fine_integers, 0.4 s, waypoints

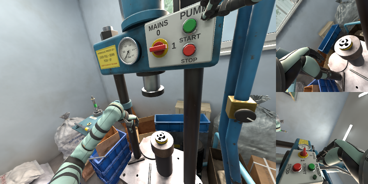R 408 95 1364, 68 70 -23, -52 68 52, 0, tips 12 33 104, 18 40 105, 4 40 105. L 472 435 923, 1 0 -100, -98 -18 -1, 40, tips 13 -13 105, 17 -65 105, 3 -66 105. Base. Head 43 10. Camera 195 65 1312, 66 67 -34, 66 -73 -16
40826,9535,136390,-2181,18941,9541,0,1160,3260,10423,1814,3961,10459,366,4050,10504,47182,43501,92334,-24148,20039,-65,3976,1264,-1335,10466,1737,-6540,10506,332,-6603,10492,0,0,0,7542,1678

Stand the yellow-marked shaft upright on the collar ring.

40843,9532,136372,-2171,18946,9531,0,1185,3649,10314,1806,4160,10459,369,4073,10460,35672,54579,96722,-24202,20057,72,3973,1294,-1382,10449,1735,-6614,10546,332,-6523,10565,-8,-1,1,7516,1699
